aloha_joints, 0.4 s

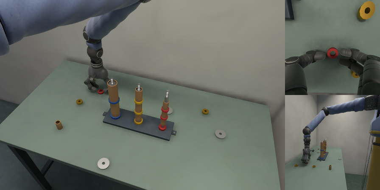R joints 74 85 -117 92 -46 -3 66, 460 -784 18, 2 1 -100, 87 49 2, 37, tips 0 -30 159, 15 29 160, -15 29 160. Torso joints 848. Base. Camera -330 -358 859, 51 -49 -71, -68 -74 2
[1.287, 1.488, -2.043, 1.601, -0.800, -0.045, 1.160, 0.24, 0.000, -0.030, 0.159, 0.015, 0.029, 0.160, -0.015, 0.029, 0.160, 0.848, 0.000, 0.000, 0.000]

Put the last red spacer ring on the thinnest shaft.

[1.258, 1.466, -2.050, 1.578, -0.761, -0.039, 1.164, 0.24, 0.000, -0.031, 0.159, 0.015, 0.029, 0.160, -0.015, 0.029, 0.160, 0.848, 0.000, 0.000, 0.000]
